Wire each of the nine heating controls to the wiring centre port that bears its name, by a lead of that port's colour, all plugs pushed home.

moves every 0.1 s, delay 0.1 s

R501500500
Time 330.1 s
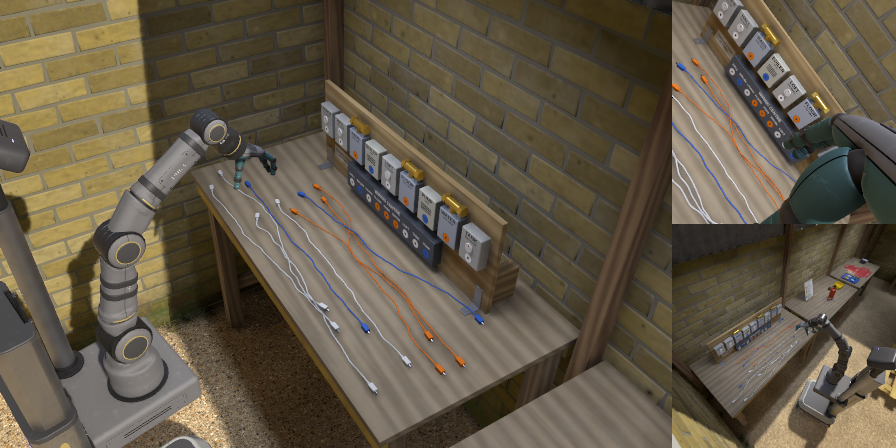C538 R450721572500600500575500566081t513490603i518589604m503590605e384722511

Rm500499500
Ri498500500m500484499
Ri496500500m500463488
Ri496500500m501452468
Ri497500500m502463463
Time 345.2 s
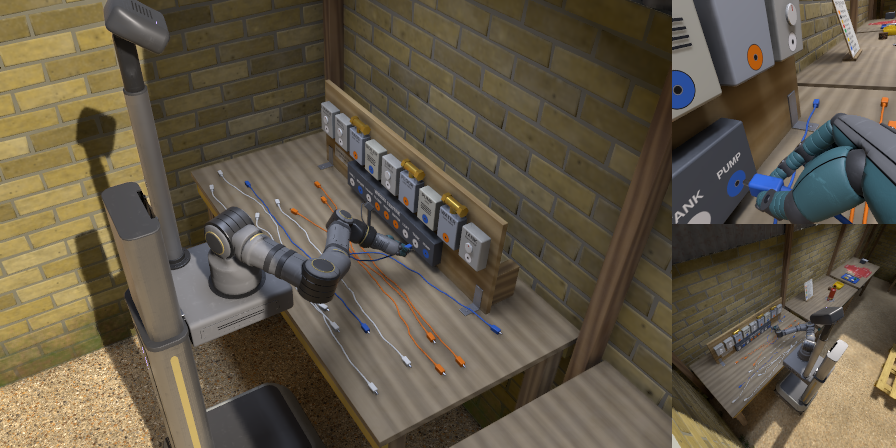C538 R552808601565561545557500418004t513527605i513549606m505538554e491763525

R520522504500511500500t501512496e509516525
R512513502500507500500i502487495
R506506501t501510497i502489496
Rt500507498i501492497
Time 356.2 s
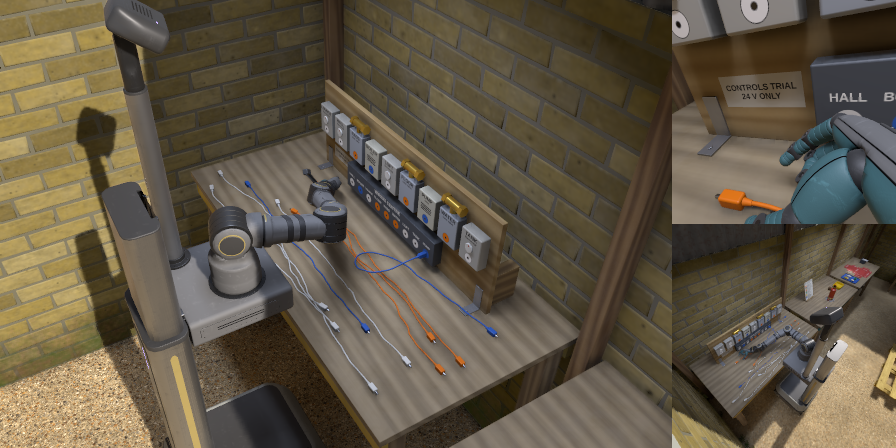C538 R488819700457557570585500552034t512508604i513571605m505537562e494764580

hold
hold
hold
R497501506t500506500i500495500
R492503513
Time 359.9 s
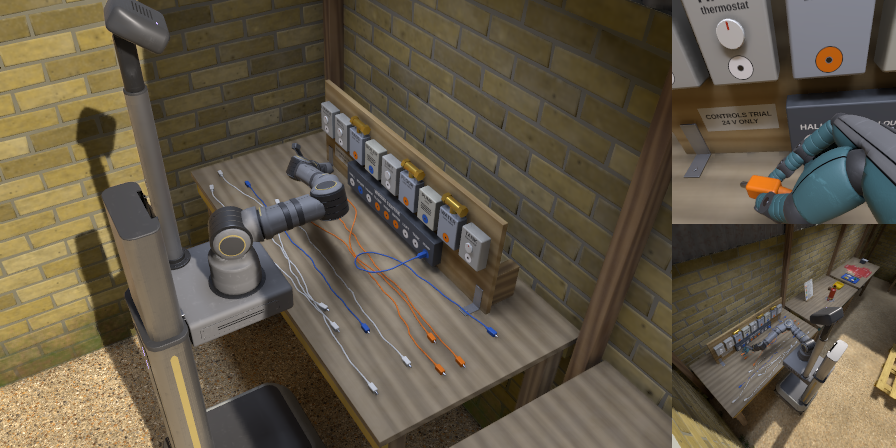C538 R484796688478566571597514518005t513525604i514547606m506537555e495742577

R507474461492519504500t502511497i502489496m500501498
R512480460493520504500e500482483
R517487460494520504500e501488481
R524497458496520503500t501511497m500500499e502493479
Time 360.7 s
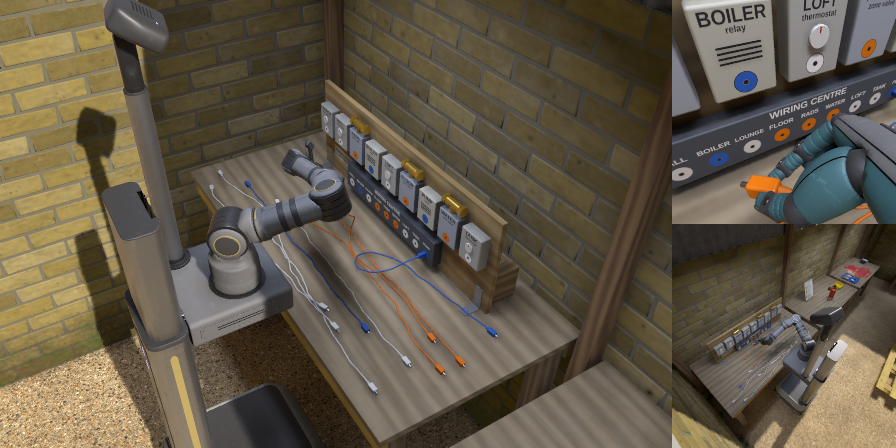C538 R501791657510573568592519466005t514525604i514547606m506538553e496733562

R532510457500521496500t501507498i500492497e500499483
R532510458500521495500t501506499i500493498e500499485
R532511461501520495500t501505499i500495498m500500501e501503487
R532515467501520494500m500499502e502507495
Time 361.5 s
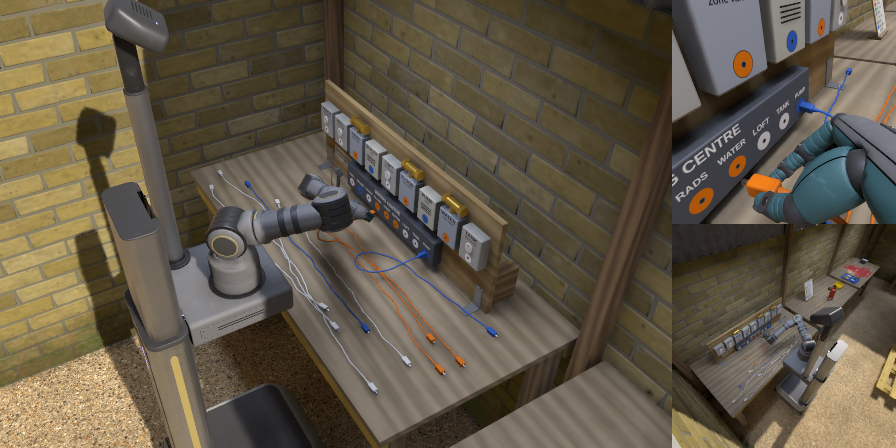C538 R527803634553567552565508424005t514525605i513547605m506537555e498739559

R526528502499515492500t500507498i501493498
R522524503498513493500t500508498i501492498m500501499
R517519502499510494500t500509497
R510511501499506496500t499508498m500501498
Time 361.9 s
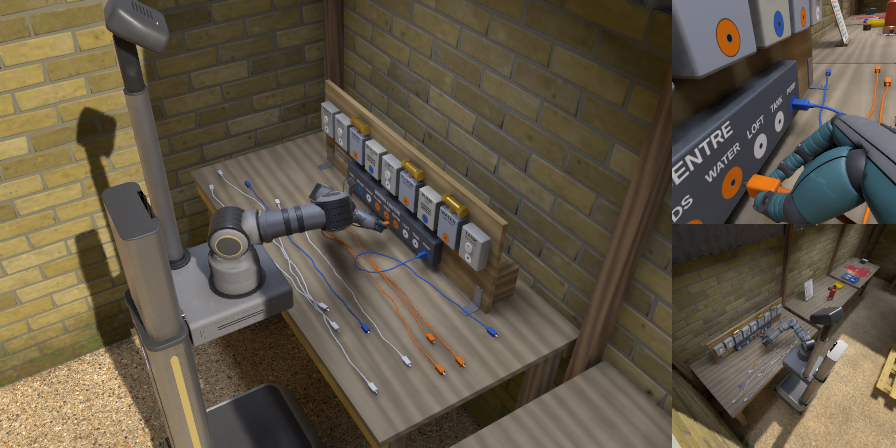C538 R536813635567562540551501414005t514525604i513547606m506537555e498747570

R504505500t499505499i501495498m500500499
Rm500500501
hold
hold
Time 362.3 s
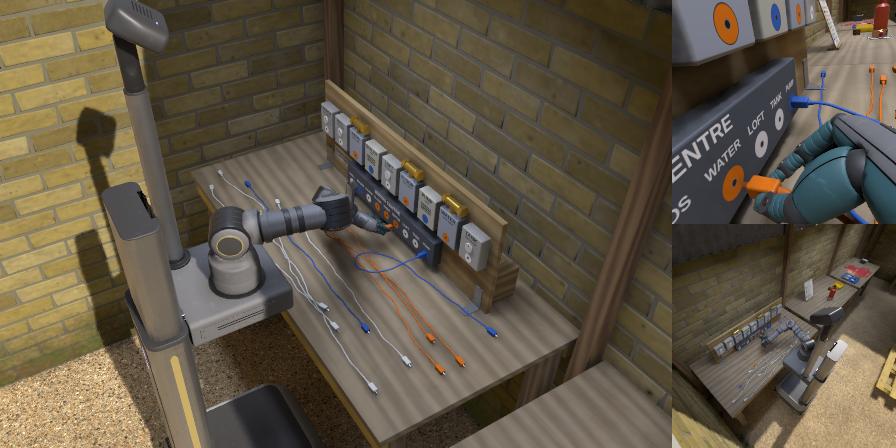C538 R537814635569561539549500413005t514525605i514547605m506538555e498749571

hold
R500499500501499498500
R501500500503497497500
R501500501503497495500
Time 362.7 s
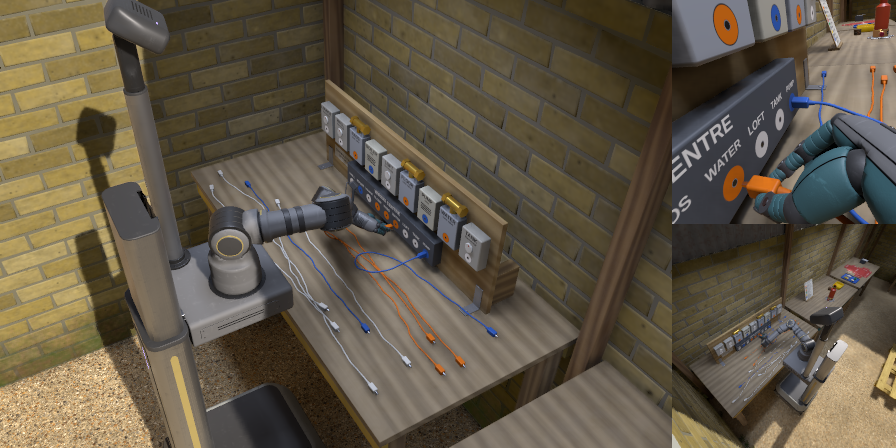C538 R537814635570559540550500414005t514525605i514547605m506538555e498749571

R501501500503497495500
R502501501502498496500
R503500501
R504499502
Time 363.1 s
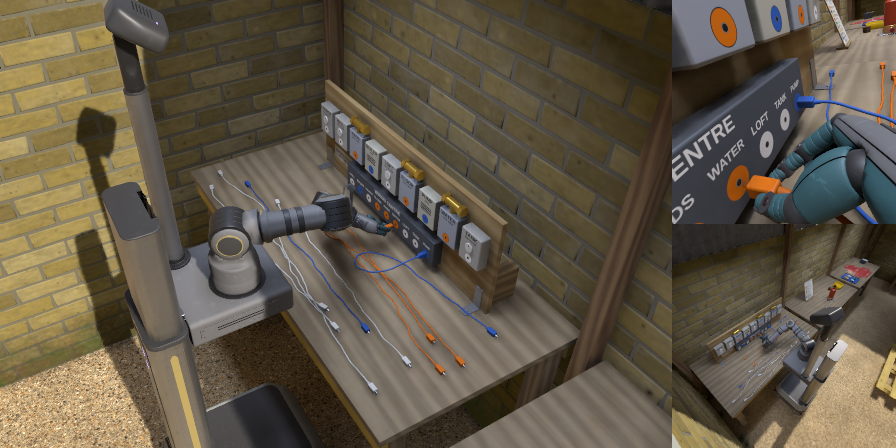C538 R538814635571555544553500415005t514525605i514547605m506538555e498749571

R504499502
R504500502
R505500502
Rt501507498i501494498m500499501
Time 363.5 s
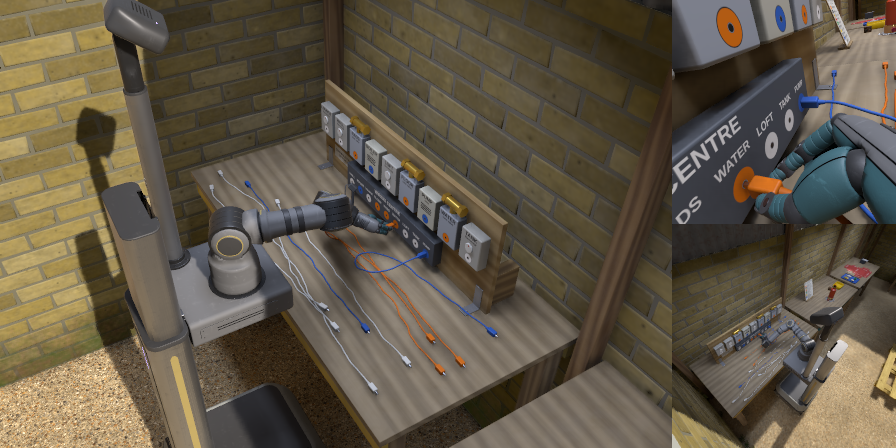C538 R539814636571555544553500415005t513525605i514547605m506538555e498749572

Rt502508498i501493498
Rt502509498i501492498m500500499
Rt502510497i501491497
Ri502489496m500500498
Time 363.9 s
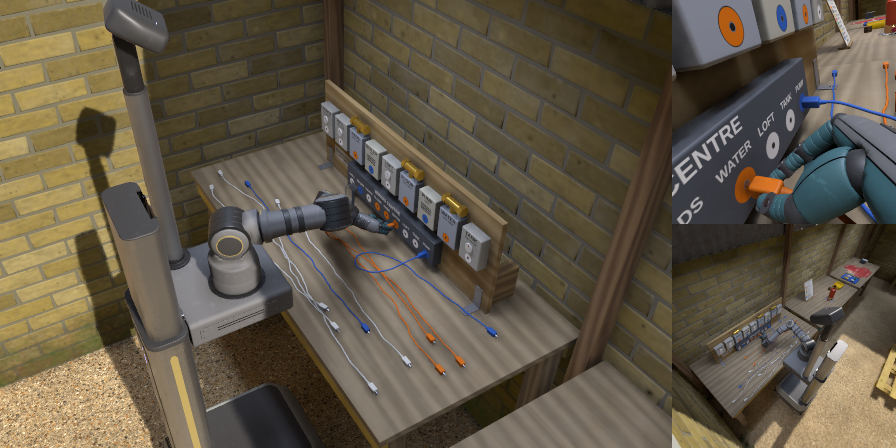C538 R539814636571555544553500415004t512525604i513548606m506537555e498749572

Rt503511497m500500498
Rt503514496i502486495
R503500502t504523491i504478489m500501500
R504500503t505528487i506473485
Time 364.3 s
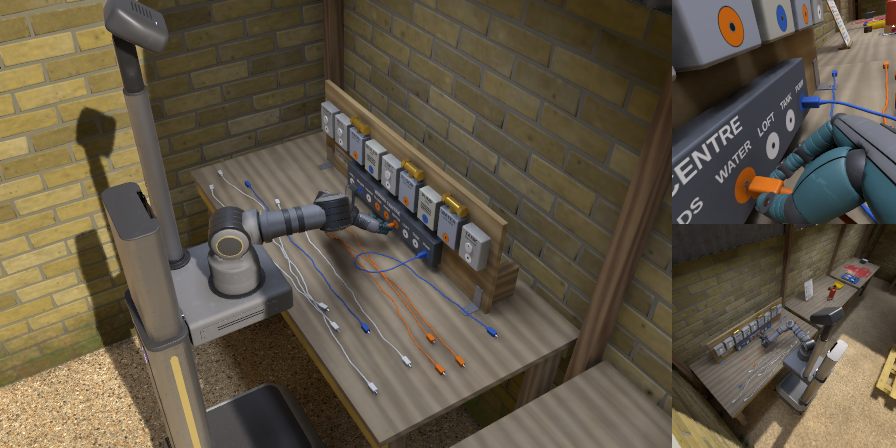C538 R539814636571555544553500415004t513526604i513547606m506537553e498749572

R506500505
R508500506t505528488i506472485m500500499
R509500507
R509501507t505527488
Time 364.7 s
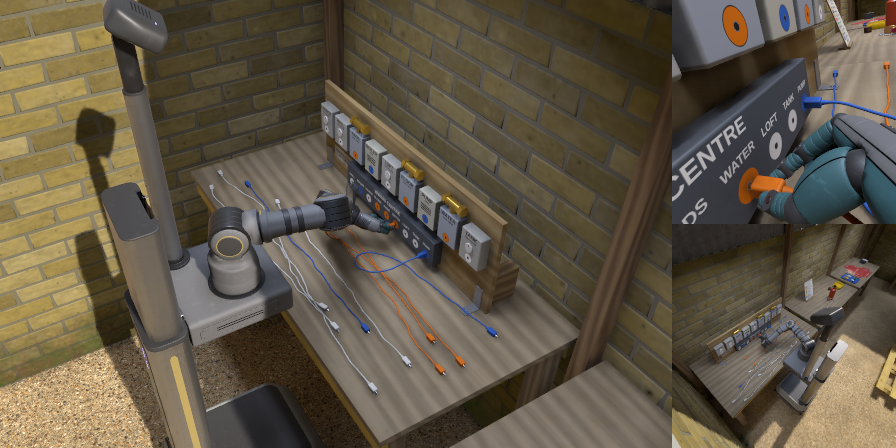C538 R540814637571555544552500415003t512527604i513547606m506538553e497749572

R509501507t504527488i506471483
hold
hold
hold
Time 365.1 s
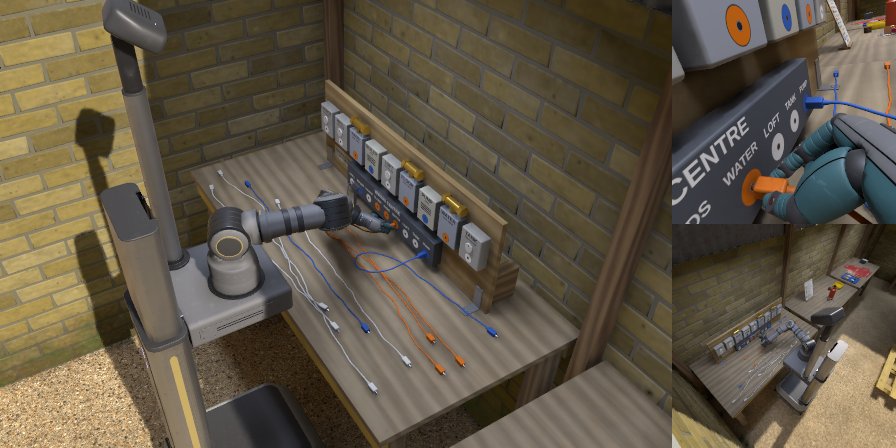C538 R540814637571555543552500415002t509528603i513548606m506538553e497749573

R504501505t505520493i505477489
R501501503500500501500t502507498i502492497e500503500
R496501501t500499500i500501500e501504497
R492501498499501502500t500498500e501503497
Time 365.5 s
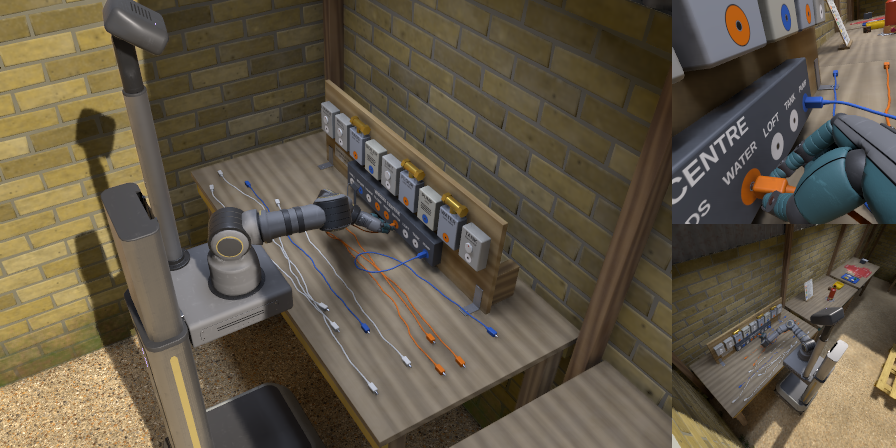C538 R540814637571556543552500415004t510528603i513550606m506538553e498750572

R488501495499502502500t499498500i499501500e500499500
R487501493t499498500e500500500
R491500494t500495500i500506499m500500501
R496499497500501500500t502495500i500506499m500500502
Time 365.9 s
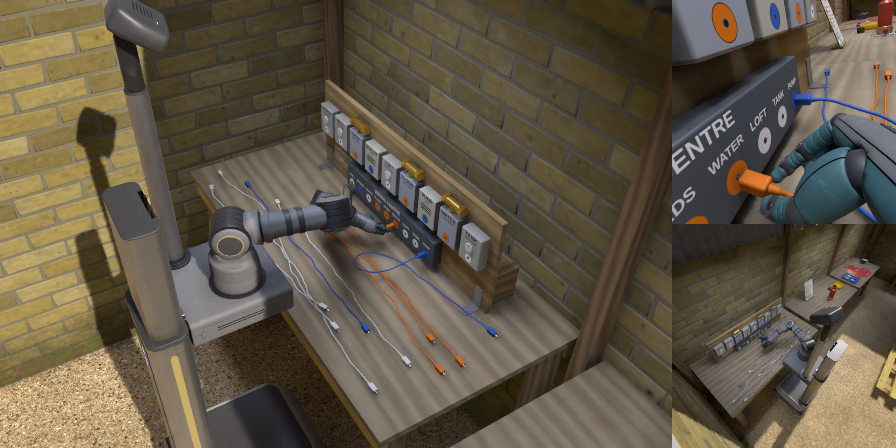C538 R536814636571557541550500414007t509525604i513551606m506538553e498750572

Rt503497501m500499506
R500500500t503500501i500502500m500499504
Rm499499506
Rt501503500i500498500m499500505
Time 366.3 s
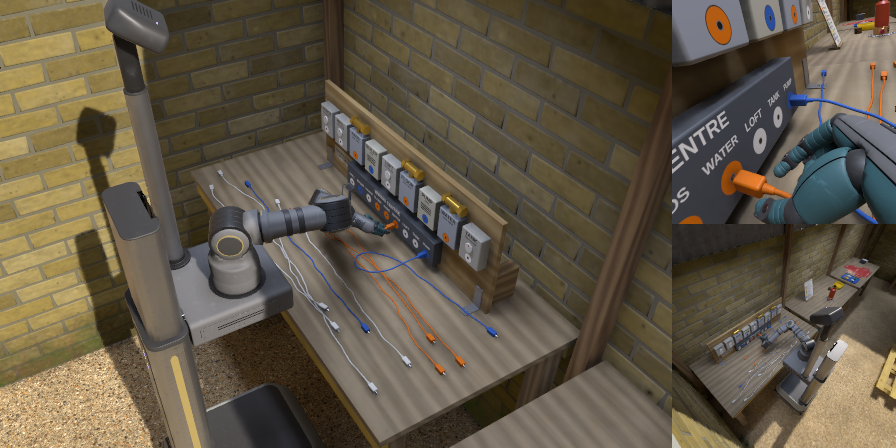C538 R535814635571557541550500413012t512522604i513557605m506537558e498750572

R499500500t501506500i500495500
R498501501
Ri500495500
Rt500504500i500495500
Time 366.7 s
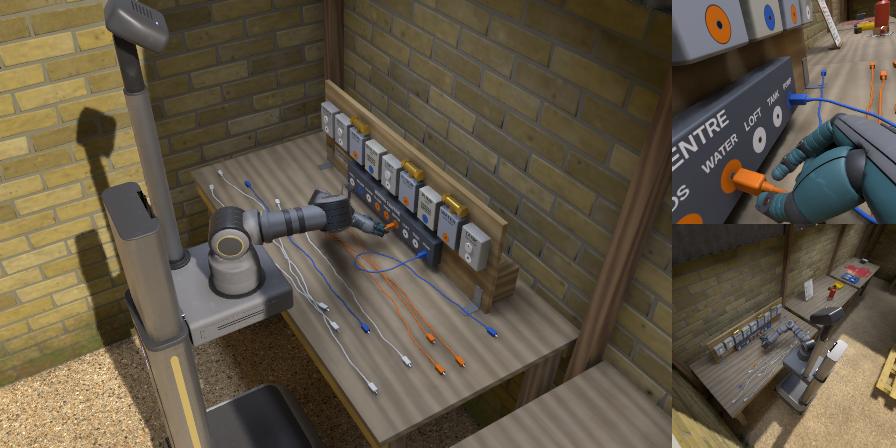C538 R535815635571557541550500413005t513527604i513552605m505537562e498750572

R501500500t500504500i501495500
R502499501t500504500i501496500
R504499501t500504499i501496499
R505497501t500508497i501492497m500500498
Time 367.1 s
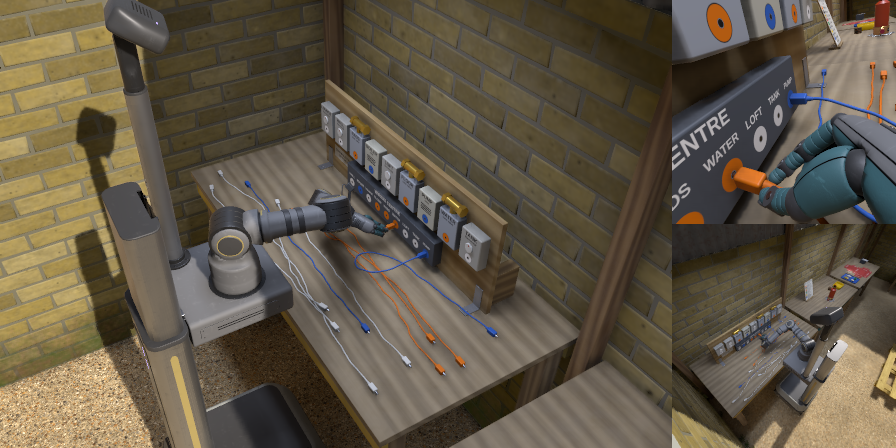C538 R535815636571557541550500413000t513531605i514548606m505537562e497750572

R506497501t501510496i501489496m500500497
R508497502t501510496
R509498504t502510497m500500497
R510499505
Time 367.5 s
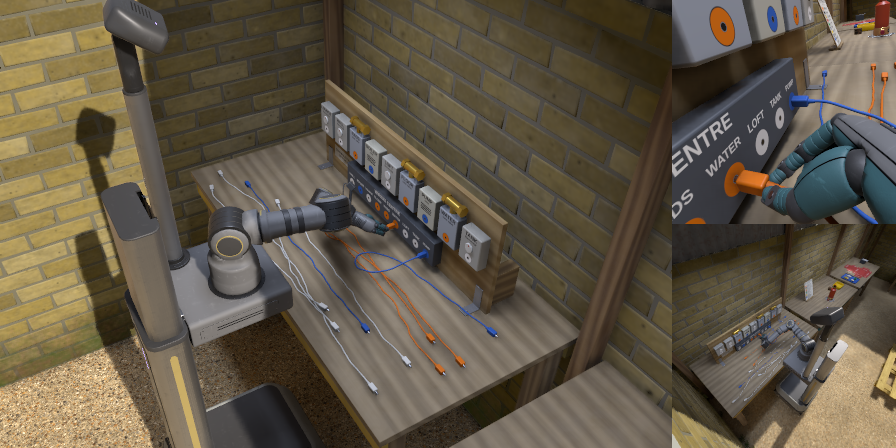C538 R536814635571557540550500413000t512532603i513547605m505537559e497750572

R511500507i502489496m500500497
R511501507
R510501507
Rm500500498
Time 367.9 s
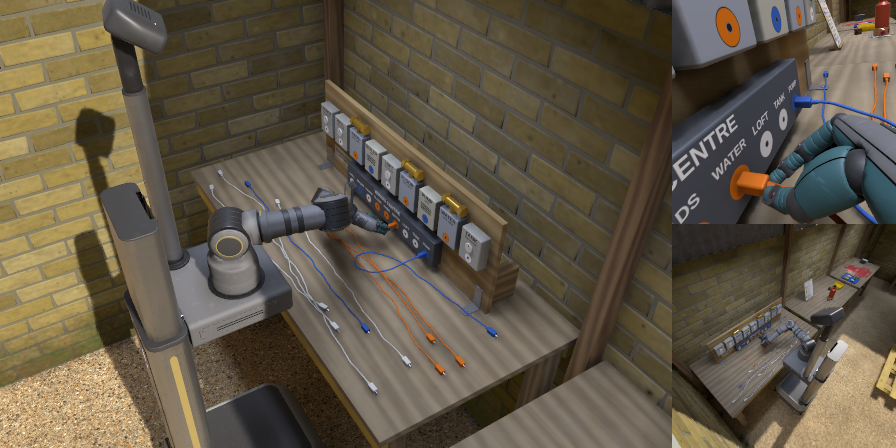C538 R537814636571558540549500413000t511533604i513547605m505537556e497750573

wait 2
R504500502t502506498i501492497
R500499500t502494500i500505500m500500502
R498499498t501480501i499518501m500498504
R496498497t501476501i499523501m500499506
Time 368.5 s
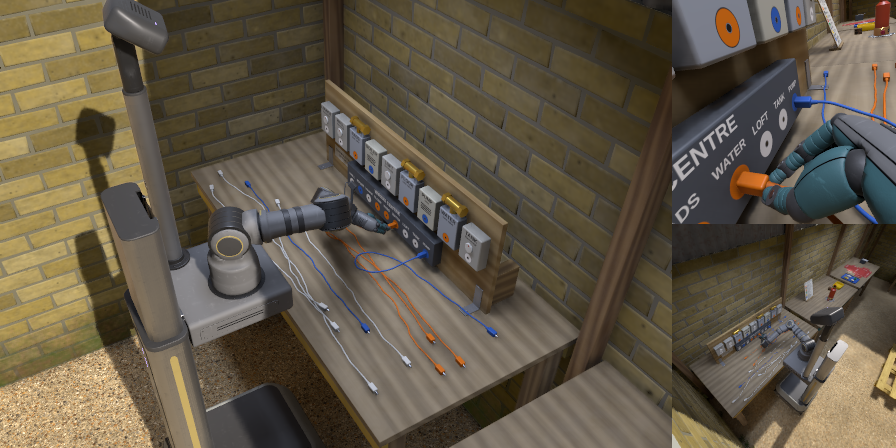C538 R537814636571557541550500413000t512530604i513548605m505537556e498749572

R490492493i499522500
R483484491500499500500i500510499m500501503
R475478492500496500500m500501502
R470477495500492500500e501484485
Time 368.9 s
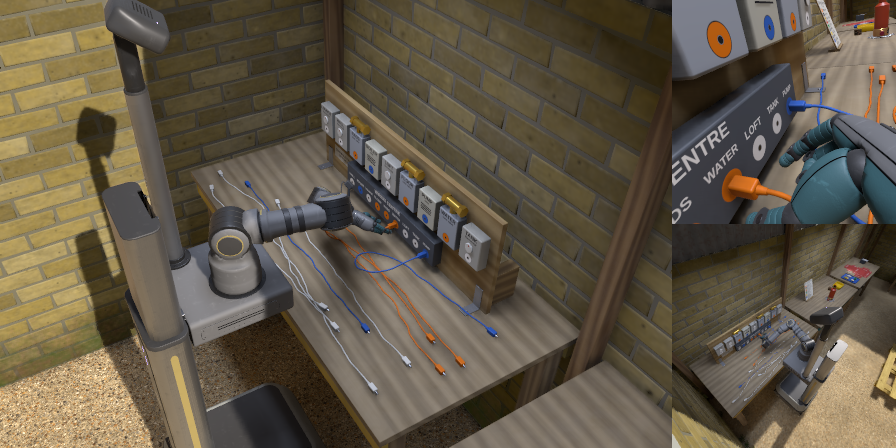C538 R532810634571557541551500414033t512509605i513571605m505536561e498745569

R470483504500486500500m500500501
R474490513500482500500
R478498519500479501500
R481500521500479500500
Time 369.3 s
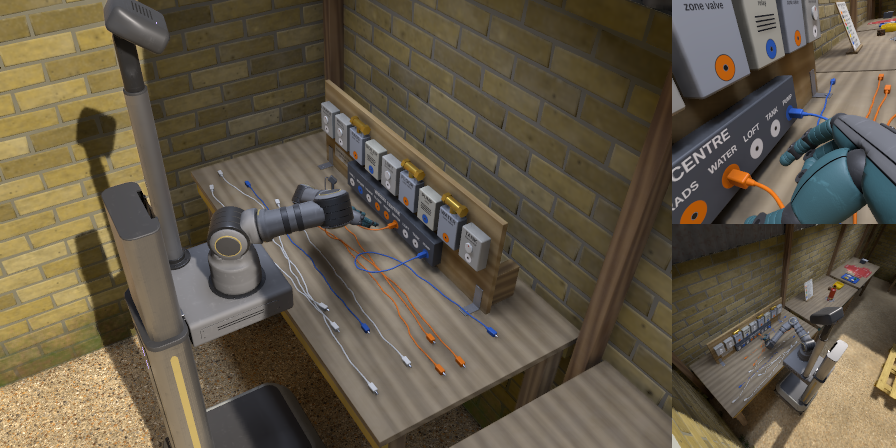C538 R522804635564557552563500422034t512507605i513571605m505537562e498742567

R482502522500479500500
R482502523500478500500
R482502523500478501500
R483502523500478500500e499495498
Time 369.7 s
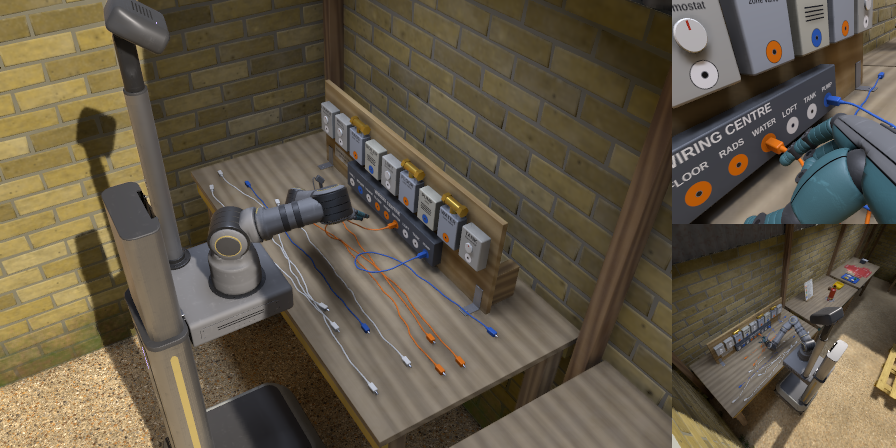C538 R515805644547557567582500443034t512507605i513571605m505537563e497738567

R483502523500479500500e500497497
R483502523500479500500
R484502522500479501500
R484503523500478501500
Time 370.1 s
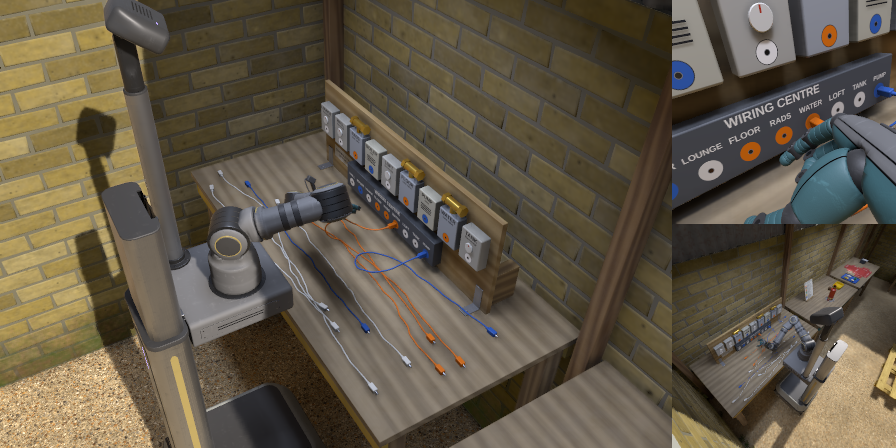C538 R506806654524558578596500470034t512507605i513571605m505537563e497736566

R486505522500478500500
R487507523501478500500
R488509522501478500500
R489511522500479500500
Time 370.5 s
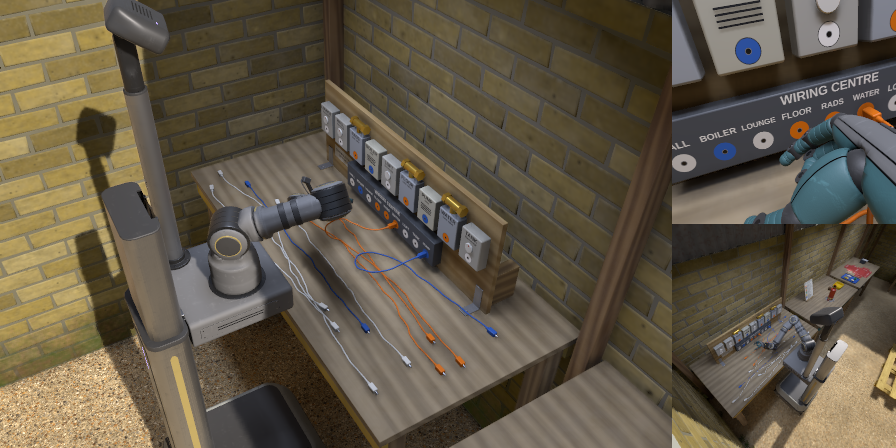C538 R500808663501557582600500498034t512507605i513571605m505537563e497736566

R491513521500479500500
R493515521500479500500e503514501
R495516521500479501500e504519499
R496517519500480501500e503520502
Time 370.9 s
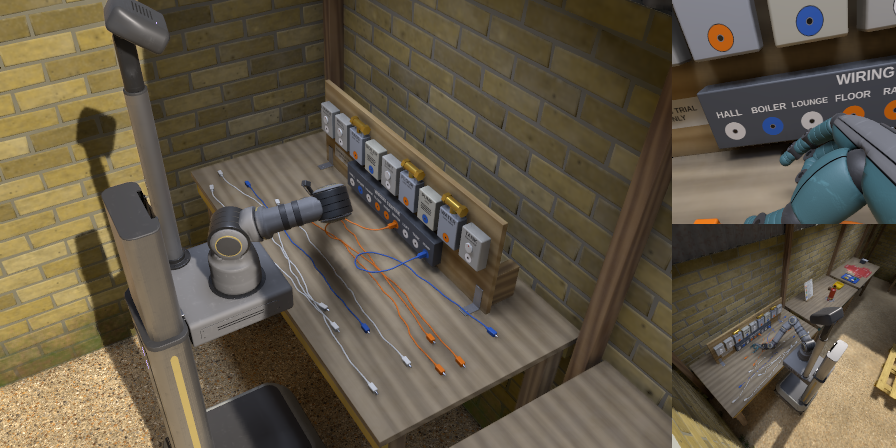C538 R495813672479557579597500526034t512507605i513571605m505537563e498741567

R497516516500483500500e502520503
R498513511500487500500
R499507506
R501502502500497500500
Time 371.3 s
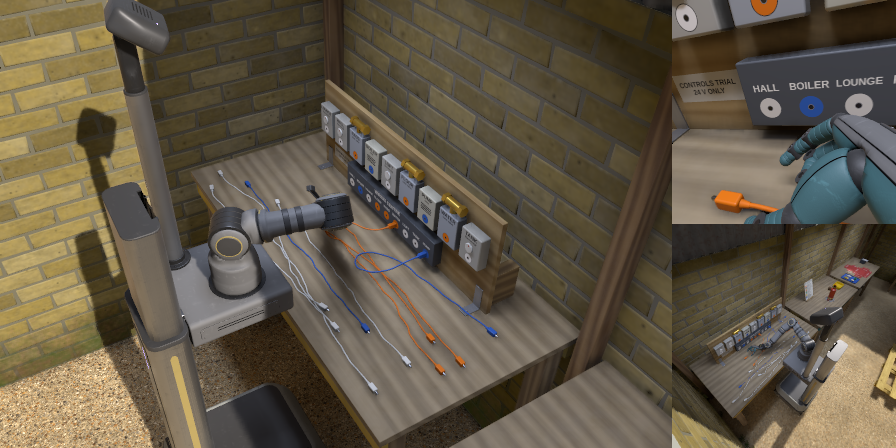C538 R494819677464558574590500544034t512507605i513571605m505537563e498746568

hold
hold
hold
R497501507t500504500i500494500
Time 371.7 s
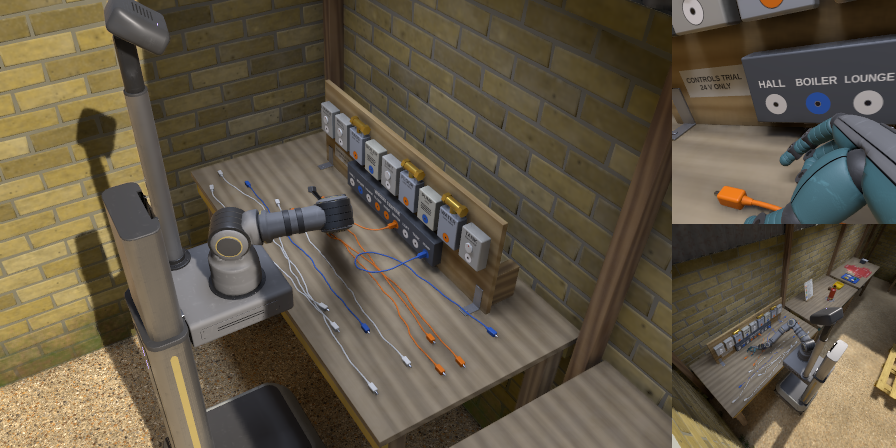C538 R494819677462558572589500546034t512507605i513571605m505537563e498747568

R493503514
R490505520t500504500
R490507520500499500500t500504500i500495500
R491510517t500504500i500495500
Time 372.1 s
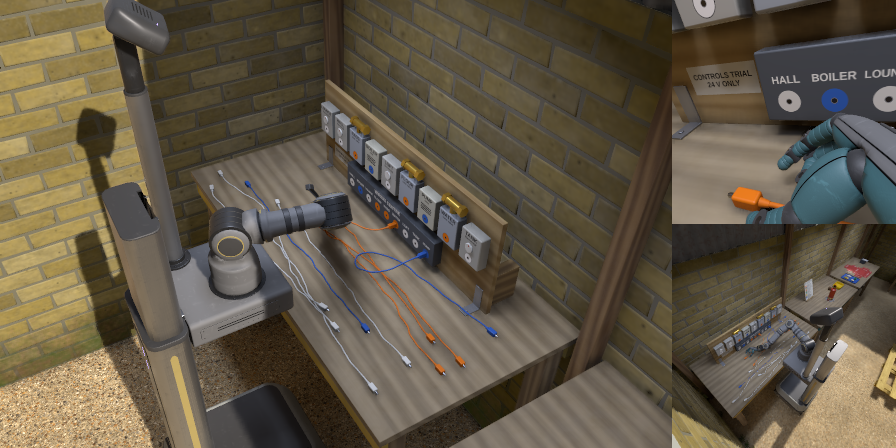C538 R491821684462558572589500546027t513512605i513565605m505537563e497749574

R494512512t500504500
R497511507t500504500i500496500
R499509503t500505500i500496500
Rt500505500i500496500
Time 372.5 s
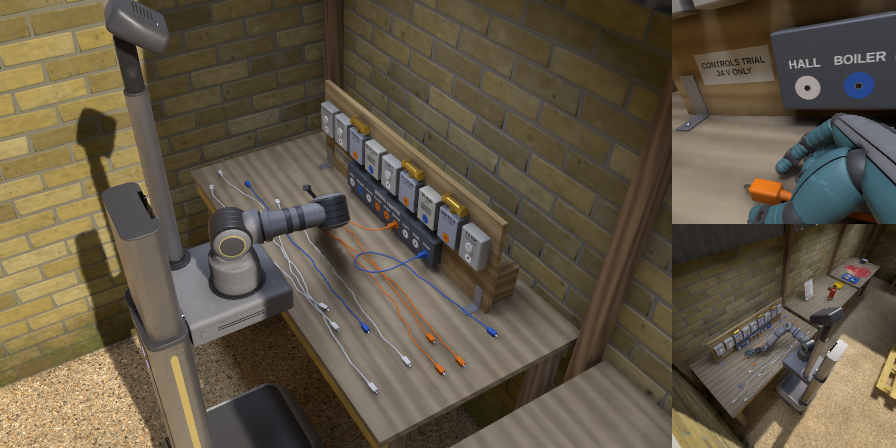C538 R489826687462558572588500547019t513516605i513560605m505537562e496753578

Rt500505500i500496500
Rt500505500i500496500
Rt500505500i500495500
Rt500505500i500495500
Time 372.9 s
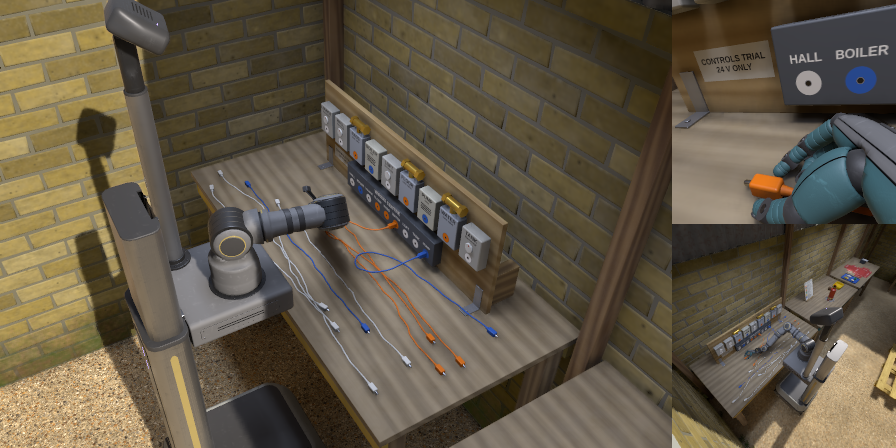C538 R489826687462558572588500547012t513522605i513555605m505537562e496754578

Rt500505500i500495500
R500497500t500506500i500495500
R500493500t500506500i501495500
R500486499t500502500i500497500
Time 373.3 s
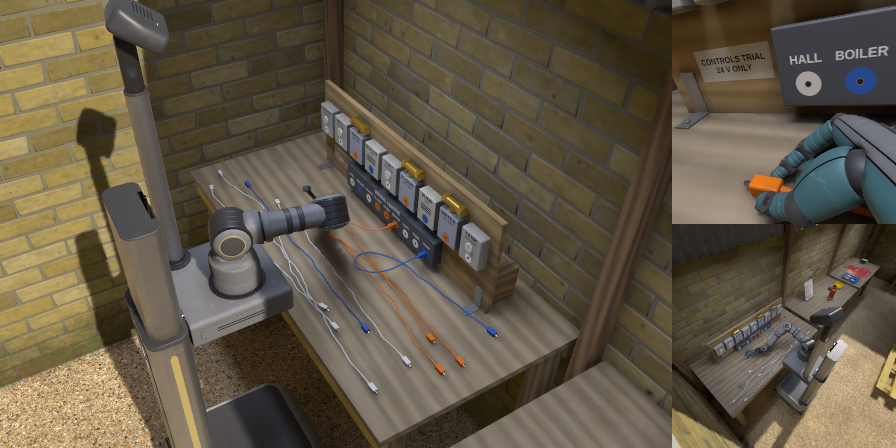C538 R489825687462558572588500547004t513527605i513551606m505537562e496753578

R501481499t500505498i501495498m500500499
R501477499t501509497i501491497m500500497
R500477500t501512496i502489496
R499483500m500500497
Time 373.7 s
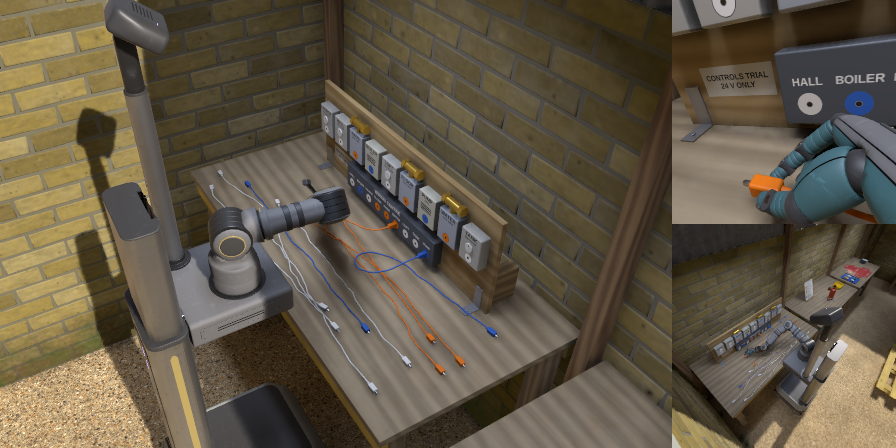C538 R489818687462558572588500547003t513527605i513550605m505537560e496746578

Rt501512496i502489496m500500497
hold
Rm500500497
hold
R501498499500501500500
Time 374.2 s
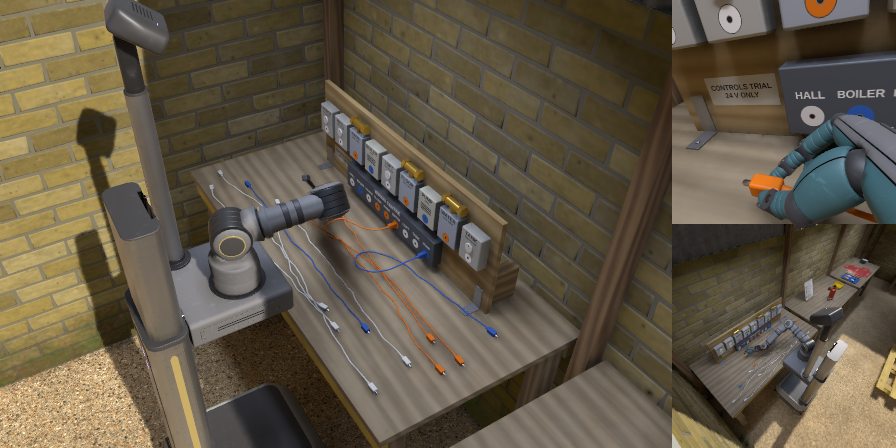C538 R489816687462558572588500547003t513528604i514550605m505537556e495744578

R500492496500504500500m500500498
R499484491500509500500
R498475486500514500500
R498470483500519501500m500500498e493469499
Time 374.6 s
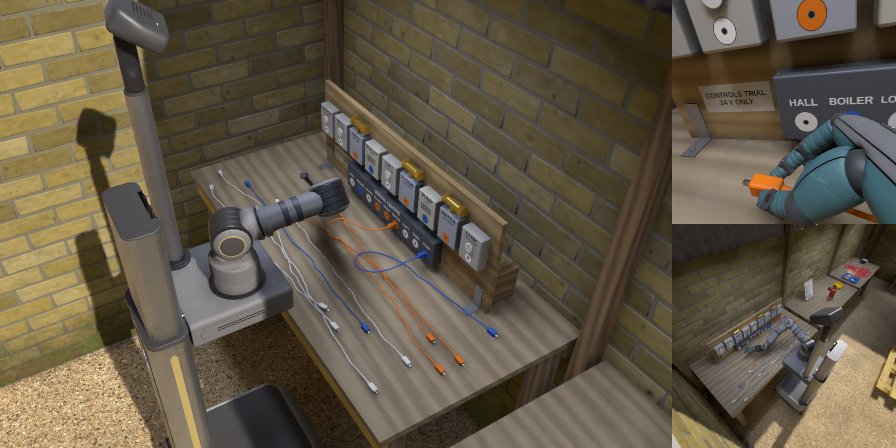C538 R489811685469558576593500538003t513528604i514550605m505537555e494738577

R498467481499521501500e492469498
R499468480499522500500e490470500
R501471479498522500500e489474501
R503474478499522500500
